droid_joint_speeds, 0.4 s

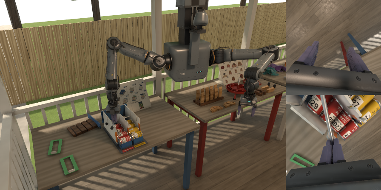R joints 32 123 -84 119 -36 5 110, 130 -606 1022, 1 0 -100, 33 94 0, 7. L joints 107 50 -113 117 -76 5 -56, 425 249 1098, 0 -1 -100, -54 -84 1, 74. Torso joints 550. Base. Camera 1455 -685 1872, -87 20 -44, 24 97 -4

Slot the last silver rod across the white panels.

[0.12, 0.07, -0.15, 0.19, 0.00, -0.14, 0.87, 1.00, 0.00, 0.00, 0.00, 0.00, 0.00, 0.00, 0.00, 0.21, 0.000, 0.000, 0.000, 0.000]
